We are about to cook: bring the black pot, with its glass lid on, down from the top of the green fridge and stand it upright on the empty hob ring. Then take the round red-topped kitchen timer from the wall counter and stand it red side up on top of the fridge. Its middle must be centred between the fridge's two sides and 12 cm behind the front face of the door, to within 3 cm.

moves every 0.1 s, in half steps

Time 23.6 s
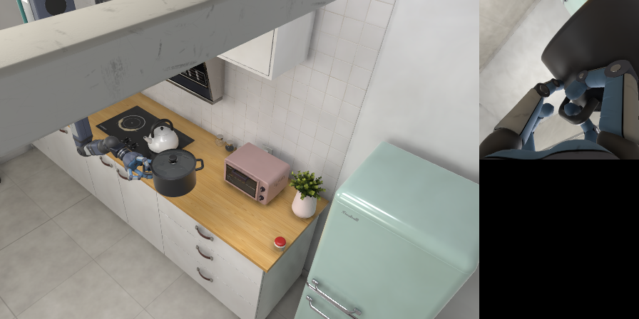C541 R411795558579527445526404491007t500501646i523500609m499524610r477500608e319814622

R502494501t500487506 B492571498
Rm493498485 B492570498
Ri501502503 B492569499
Rt500487507 B493567499
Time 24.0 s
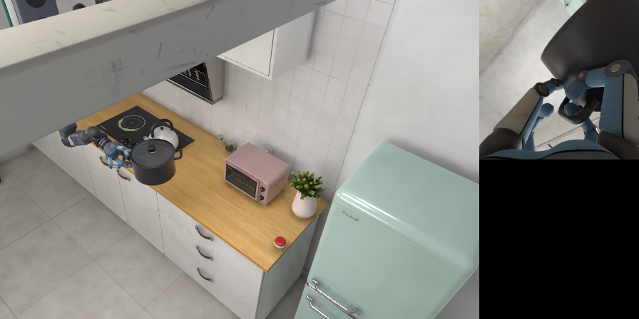C541 R385795575579527444526404491007t500500646i523500609m500523610r477500608e293814640

Ri501502502 B493564499
Rm493499485 B493562498
R502494501501502492500 B493559498
Rt500487506 B493557499
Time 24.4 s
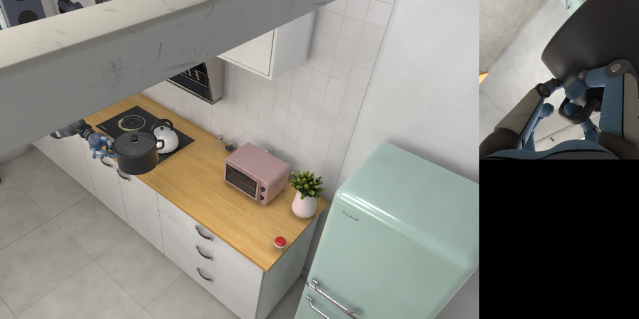C541 R362795590578526443526404491008t500499648i523499608m500523610r477500608e270814656

B494554499
Rt500487505 B494551499
B495548499
Rt500489505i500503503 B495545499
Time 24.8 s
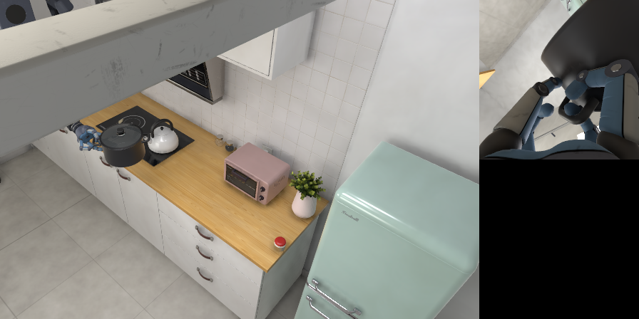C541 R346795601578526443526404491010t500497648i523500608m500523610r477500608e251814669

Rt500491504 B495541499
Rt500493503 B496538499
Rt500493503 B496534499
Rt500494503 B497530500
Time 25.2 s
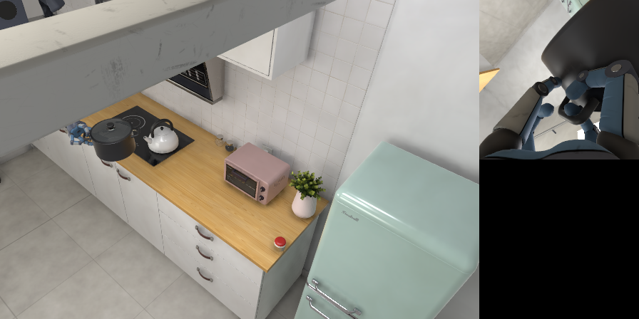C541 R332795611578526443526404491011t500496649i523500608m500523609r477500608e237814679

Rt500495502 B497526500
Rt500496502 B498520500
Rt500497502m493499486 B498509499
Ri499502502
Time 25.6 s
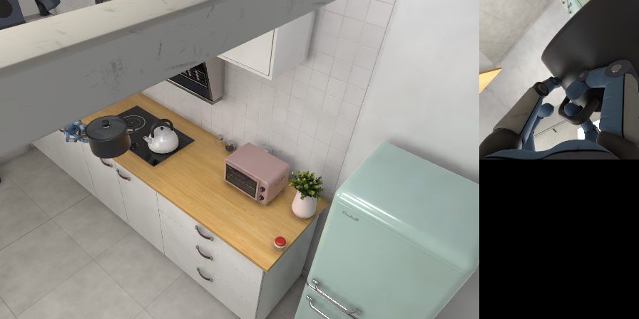C541 R325795616578526443526404491011t500496648i523500608m500524609r477500608e230814684

Rt500498501
Rt500498501
hold
Rt500499500i499501502
Rt500500499
Rt500501500
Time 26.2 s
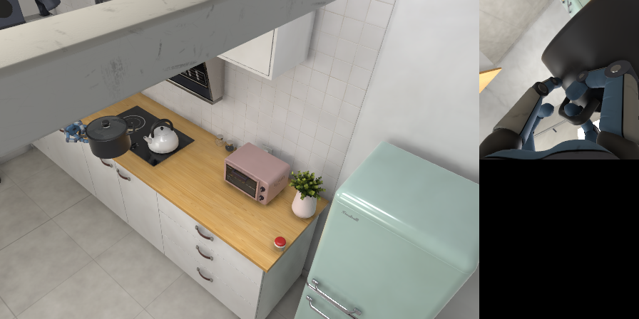C541 R325795615578526443526404491011t500497648i523501608m500524609r477500608e231814684

Rt500501500
hold
Rt500502499m494498486
hold
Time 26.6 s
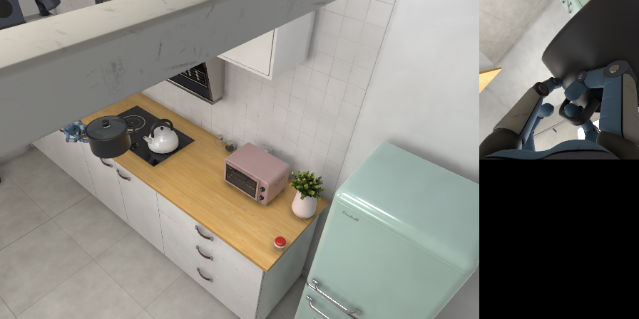C541 R325795615578526443526404491011t500497648i522500608m500524609r477500608e231814684

Rt500503499
Ri501501503
R500502500500500500500t500504498
R500510500m493497487e500510500
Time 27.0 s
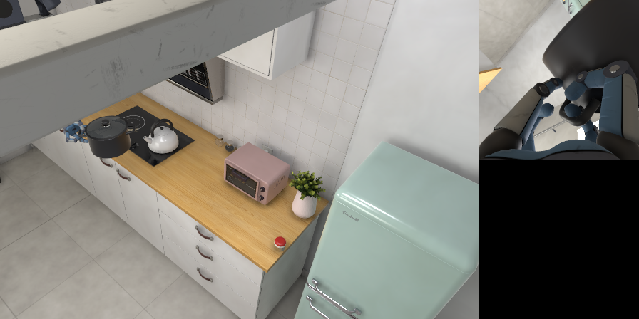C541 R325795615577527443526404491010t500498648i522500608m500524608r477500608e231814684

R502518501e497524501
R504528501t500504498e497536503
R504538501e492540506
R503546503e489540509
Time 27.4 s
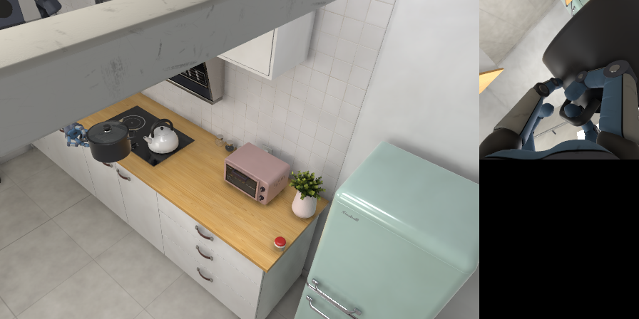C541 R325803615577528443529405491009t500498648i522500608m500524607r477500608e231821684

R501542503t500505497m493497488e489540507
R501538503i502501504e492540506
R502536501i502502504m493497489e494540504
R503534503t500506497e495540503
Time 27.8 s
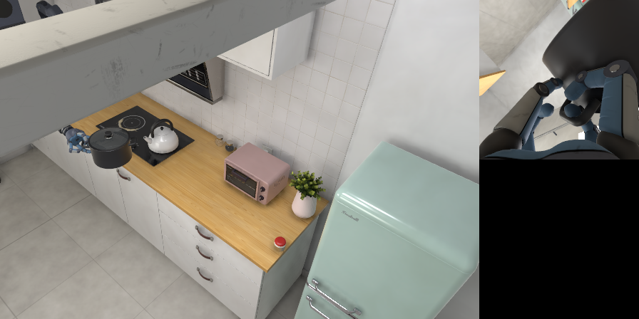C541 R325812615577528443529405491009t500498648i522500608m500523607r477500608e230830684

R503532503t500506496e497540503
R503532503e495540503
R502536501t500507496e494540504
R502534501e494540504
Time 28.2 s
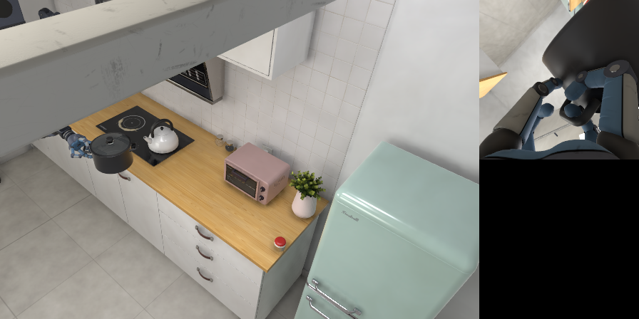C541 R325822615577528443529405491009t500498647i522500608m500523607r477500608e231839684

R501536503m493497490e494540504
R503536503t500508496e494540504
R504534501t500508495i502502505e495540503
R502524501e500540500
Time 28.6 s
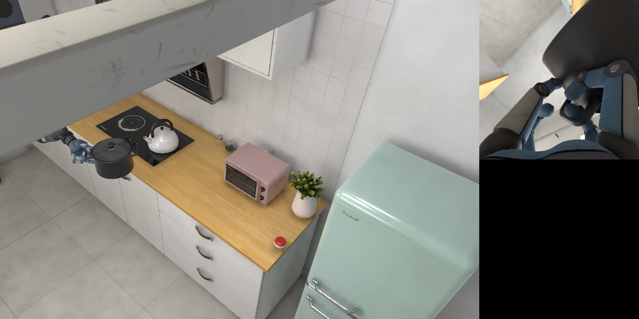C541 R325831615577529443529405491009t500499648i522500608m500523607r477500608e231848684

R501512503t500509495i503502505m492497490e500532500
Ri503502504
hold
Rm492497491
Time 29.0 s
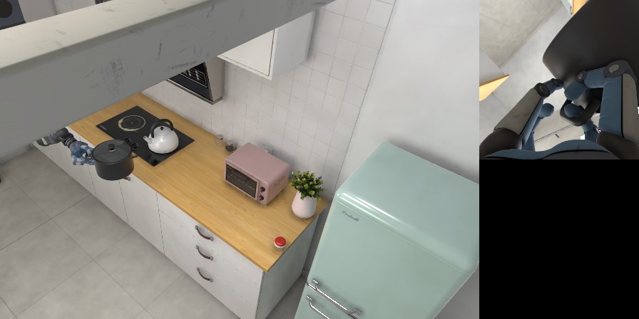C541 R325833615577528443529405491008t500500647i522500608m500524608r477500608e232852683

hold
Rt500508495i504502504
hold
R506496506501498492500
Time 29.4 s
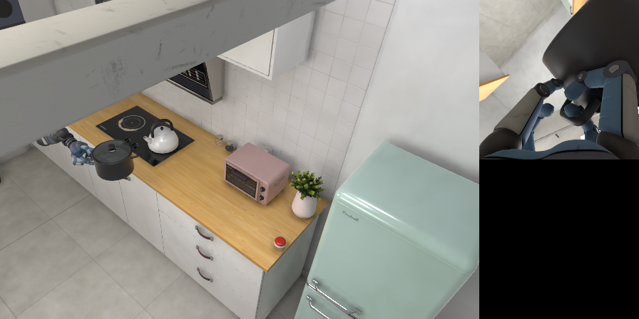C541 R325833615577529443529405491008t500500647i521500608m500524608r477500608e231852683

R516494528501492492500
R526494555501486490500
R537494580501480490500
R539496593503476491500i505501503
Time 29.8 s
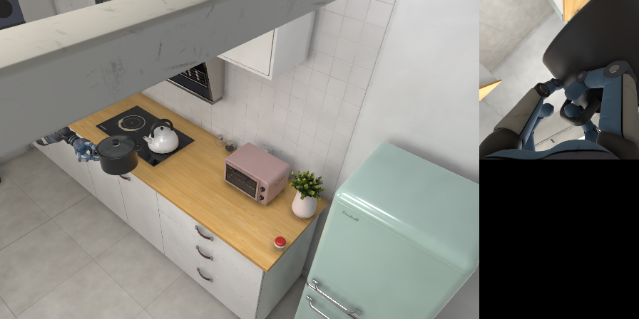C541 R329833625582528450528404494008t500500647i522500608m500524608r477500608e229852684

R537494599501474490500t500507495
R532494601501472490500
R527494604503472491500
R522494604503472491500i505502505
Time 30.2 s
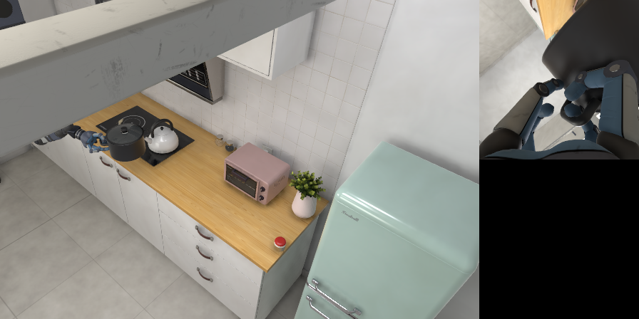C541 R336833647591526468527404499007t500500646i522500607m500524608r477500608e225852685

R518494605503472491500t500507496
R514496606503472492500
R509494606503472492500
R503496606504472493500i506502506
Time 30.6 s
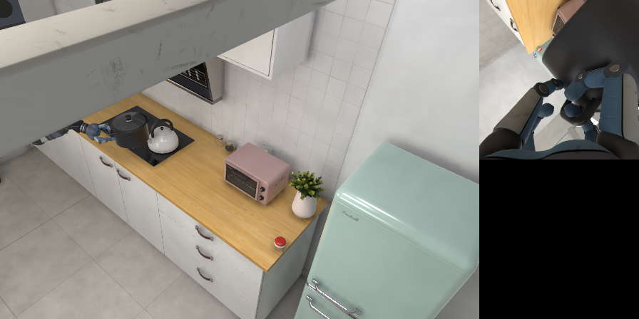C541 R339832671596525488526404506007t500501646i522500607m500524608r477500608e221851684

R496496606505472491500
R495494606505472491500t500506497i506503506
R488494606506470494500m492496491
R484496604506470496500
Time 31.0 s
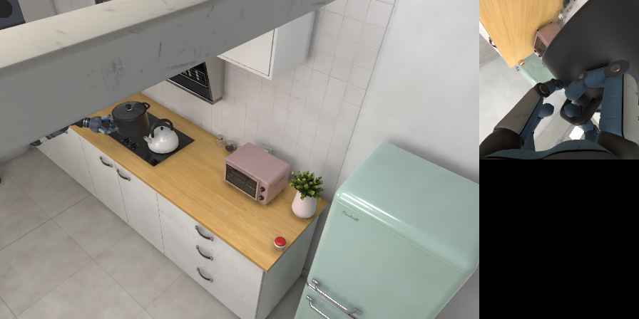C541 R337832694597524509523403510007t500501646i522500608m500524608r477500608e218851681

R476496604506470496500
R472496603506470494500
R467496601506472494500
R463496599506472496500t500505497
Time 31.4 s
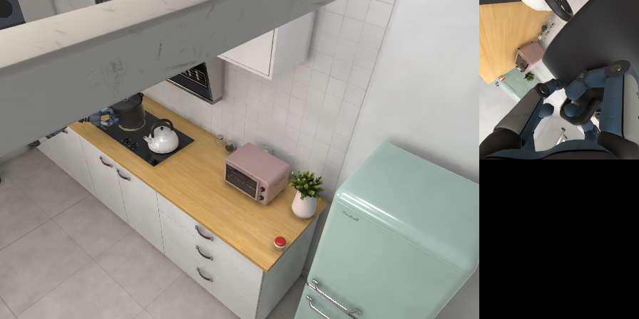C541 R330833716592523530519403515007t500501646i523500609m500524609r477500608e217850677

R457496597506470496500
R452498594506470496500
R446498592508470496500
R443496589507470498500i504502504
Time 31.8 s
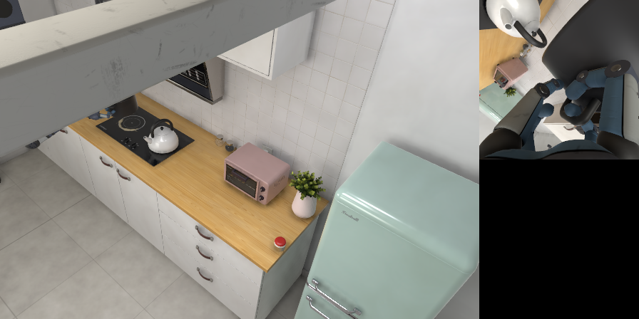C541 R321833734585523548516403519007t500501646i523500609m500524609r477500608e217850673

R441496582507472498500
R442500573507474498500
R450512561507478498500t500505497
R462530553507482498500
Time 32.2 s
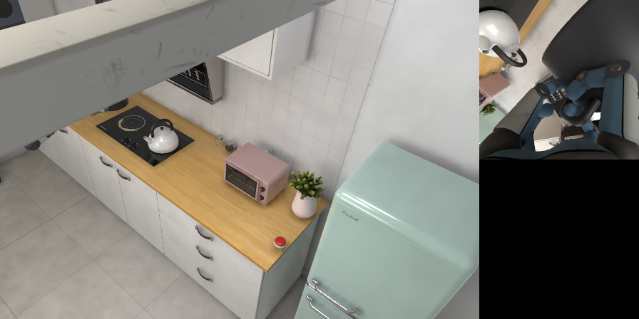C541 R307835752572523565511403523007t500501646i523500609m500523609r477500608e219850669

R470556545506484500500m493497490
R476576541506486500500
R483574532508490501500
R488554523508494501500
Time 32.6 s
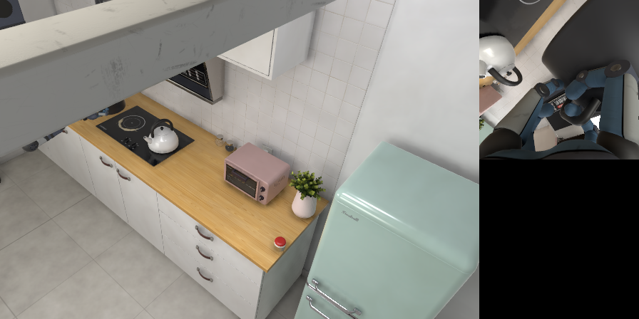C541 R301850761565523572508403524008t500500646i523500608m500524609r477500608e218849666

R496526511t500504497i504503504
hold
R500496500i503503504m492496489
Rt500505498
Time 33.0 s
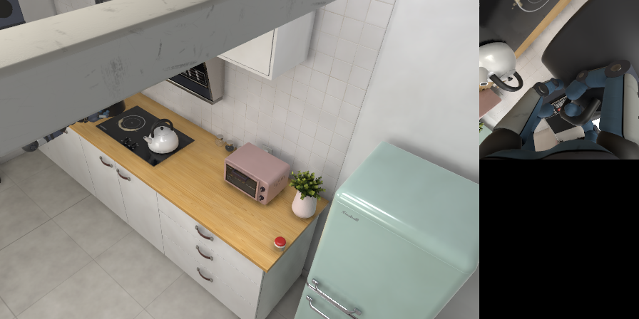C541 R301854762564523573508403524008t500500646i523500608m500524609r477500608e218849666

hold
hold
hold
R504496506
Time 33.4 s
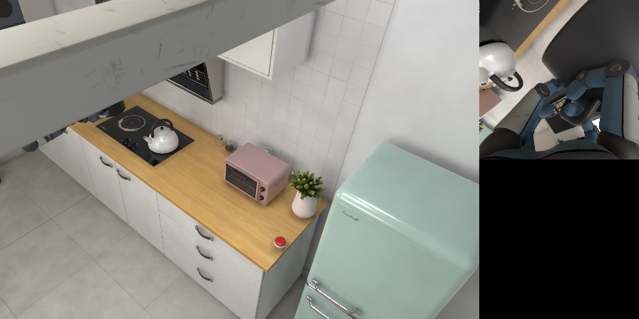C541 R301854762564523573508403524007t500501647i523500608m500524609r477500608e218849666

R523506527m493497489
R543520548508500503500
R557532563507500504500t500504498
R560542566
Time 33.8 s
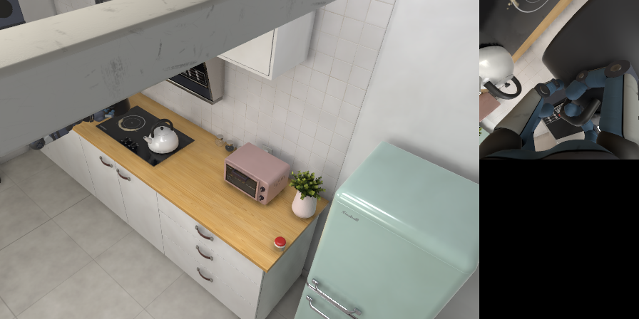C541 R309859771564524573509403524007t500501647i523500608m500523608r477500608e225851675

R558554566505502504500t500503498
R554562560i502502503
R544568550m493497489
R535570541
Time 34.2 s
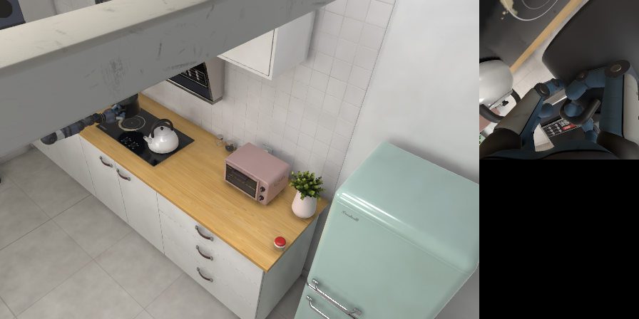C541 R320873784564525572510404524007t500500646i523500609m500524608r477500608e237852688

R523568531
R517564525508498503500
R511562516t500503498
R509560511
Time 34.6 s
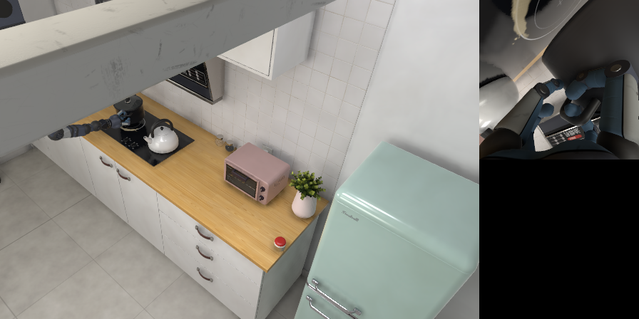C541 R324887789564525573511404524007t500500646i523500608m500524608r477500608e244850696

R504546508
R501530504
R501522504506500502500
R499522502
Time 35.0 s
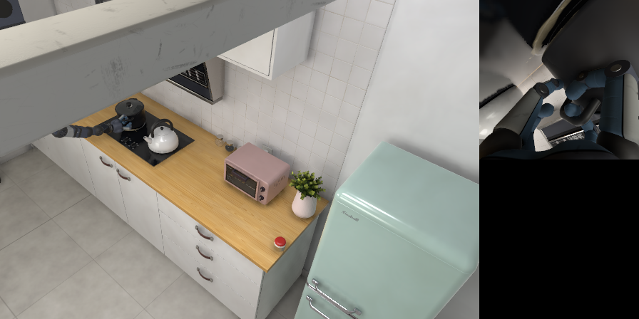C541 R325898791564526573511404525007t500500646i523500608m500523608r477500608e247849701

R499518502504500506500
R498512499501500511500
R497510497494502517500t500503499i501502503
R494510492489502522500
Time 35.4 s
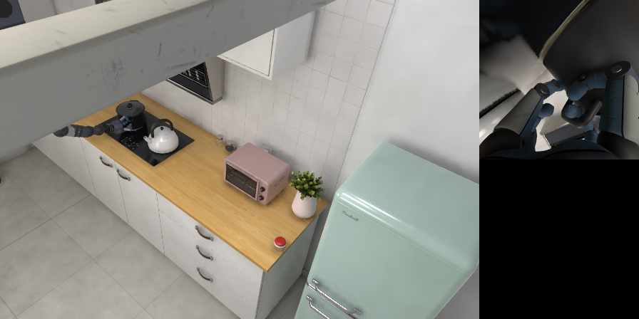C541 R325901791562534571518406529003t500504644i523502608m499523605r477500608e248848702

R493508489486502523500t500499501i501500503m494498491
R493504489484502524500t500497502m495499495
R493504489481500525500t500496503i501499501m495499497
R495502490479500525500t500495503i501499501m495500499
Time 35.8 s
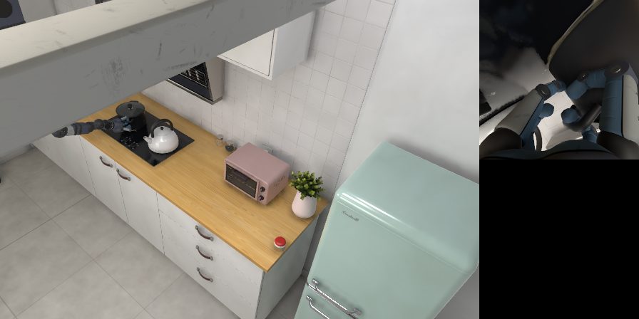C541 R323903789555554564534416542002t500504645i523502611m495521600r477500608e247849700

R497502489475500523500t500495503i500498498m498500497
R497502489475500525500t500496502m500500499
R496504486474500527500t500499500m501501501
R496504486474502527500i500500499m501501503
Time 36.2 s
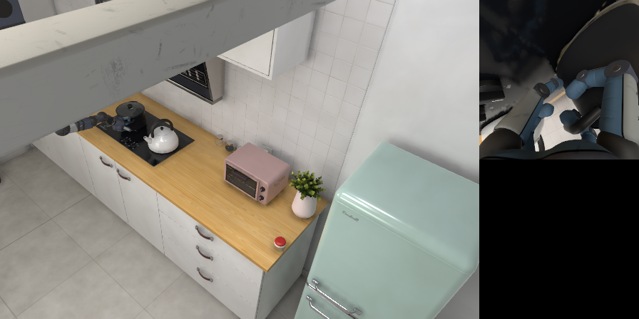C541 R322904786543574551548433556007t500499648i523500609m493522599r477500608e251847704

R494504485472502527500t500501499m502501504
R492502487472502527500m502501506
R492498487472502529500m503501504
R492494487472502529500m503501503
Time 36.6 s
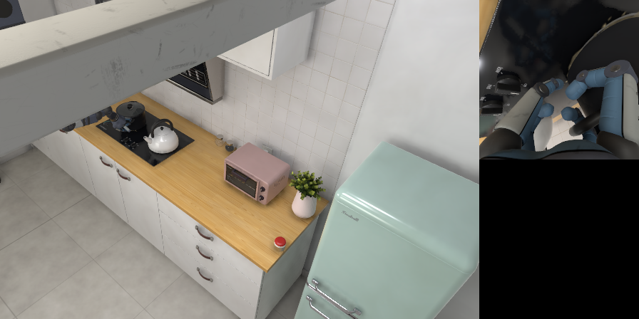C541 R321905782530588536559453566007t500500647i523500608m495522604r477500608e258843711

R494492485475502525500m503501503
R494492487478502522500m504500504
R498494493487500515500m503500502
hold
